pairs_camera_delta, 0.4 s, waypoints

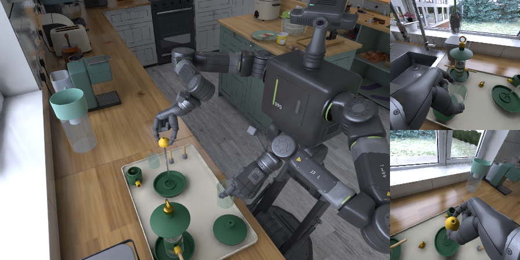R -107 33 951, -14 96 23, -91 -21 36, 21, tips 16 21 124, 16 69 125, 6 45 62, -10 42 56, -22 42 51. L 101 183 865, -48 44 76, 53 -54 65, 35, tips 15 -13 124, 15 -81 125, 7 -45 63, -10 -43 56, -22 -42 51. Base. Camera 860, -3 -78 -62

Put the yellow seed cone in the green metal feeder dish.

R: position x=+4 y=+114 z=+91 rotation rx=+0.2 ry=+0.3 rz=-0.4 grip=-15 thumb thumb_x=+1 thumb_y=+16 thumb_z=-3 index index_x=+2 index_y=-15 index_z=-4 middle middle_x=+0 middle_y=+0 middle_z=+0 ring ring_x=+0 ring_y=+0 ring_z=+0 little little_x=+0 little_y=+0 little_z=+0 | L: position x=+0 y=+0 z=+0 rotation rx=+0.1 ry=+0.0 rz=+0.0 grip=-15 thumb thumb_x=+1 thumb_y=-18 thumb_z=-2 index index_x=+1 index_y=+18 index_z=-3 middle middle_x=+0 middle_y=+0 middle_z=+0 ring ring_x=+0 ring_y=+0 ring_z=+0 little little_x=+0 little_y=+0 little_z=+0 | base forward=+0 left=+0 turn_left=+0.0
